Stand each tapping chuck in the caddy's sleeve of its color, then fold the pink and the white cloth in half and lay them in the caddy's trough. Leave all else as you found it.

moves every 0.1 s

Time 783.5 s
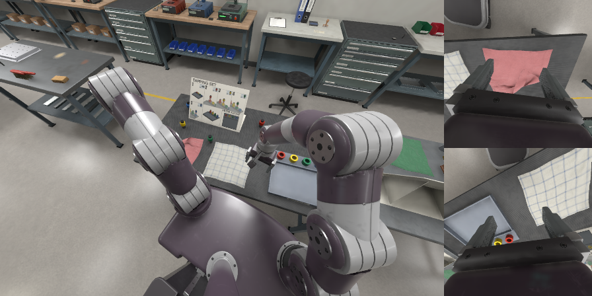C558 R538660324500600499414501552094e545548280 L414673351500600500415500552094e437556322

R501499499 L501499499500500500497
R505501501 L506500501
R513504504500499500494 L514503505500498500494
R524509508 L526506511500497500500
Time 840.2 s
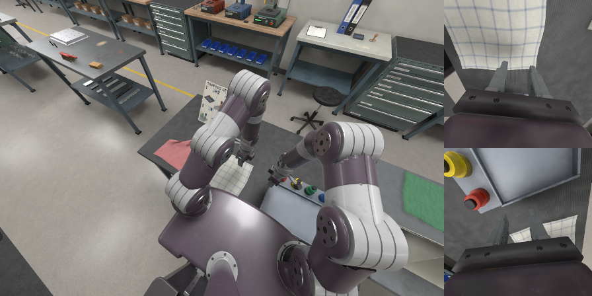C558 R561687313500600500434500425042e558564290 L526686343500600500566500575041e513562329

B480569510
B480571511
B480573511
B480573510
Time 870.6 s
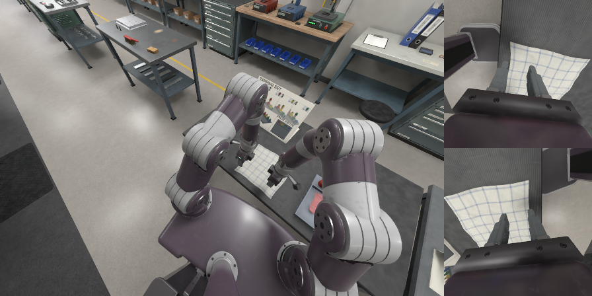C558 R561686312501600500433500426040e560563290 L527686343500600500567500574039e513562326

hold
hold
hold
R500506497 L497506500
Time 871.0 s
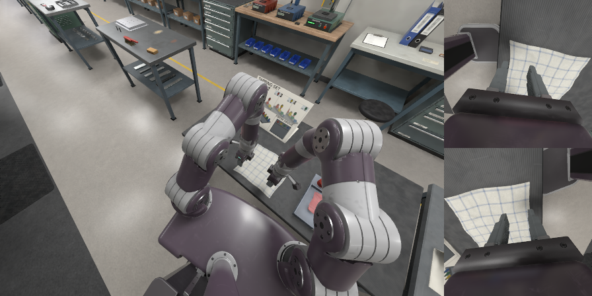C558 R560687313500600500433500426040e557563291 L526686343500600500567500575039e511562327

R503515492500501500500 L497515501500501500500
R506526487500502500500 L496526502500502500500
R508534485500502500500 L495534503500502500500
R507539484500502500500 L494539502501502500500
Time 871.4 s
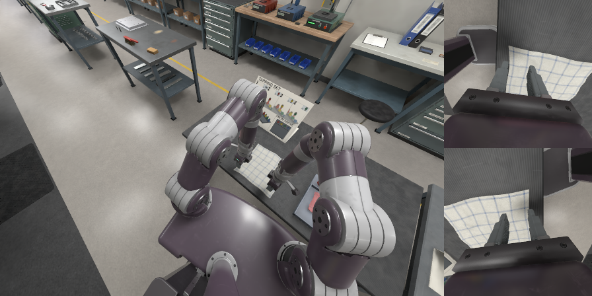C558 R562697309500600500432500427040e560571295 L525696344500600499568501573039e514571332

R506538486501502500500 L494538502501502499500
R503531491 L496531501
R502523496e504523513 L498523500e502515505
R500516498 L500516499e502517504
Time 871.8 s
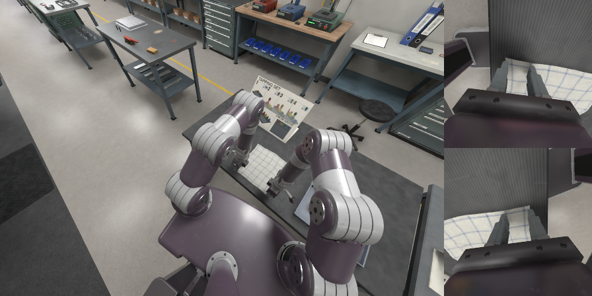C558 R564710305500600500430500428040e563583300 L523710345500600500570500572039e516584337

R500512499 L500512499e503513504
R500507499 L500507499
hold
hold
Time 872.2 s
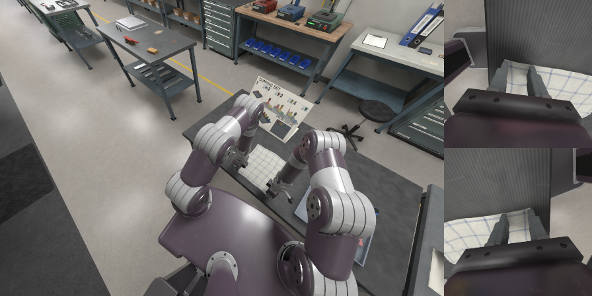C558 R564713305500600501430500428040e564586303 L524713346500600501570499572039e517586338

R500502499499500500494 L500503499500500500494
R501502500500500500490 L500502500500500500490
R502501501500500499492
R502501501500500499490 L501502501500500500490
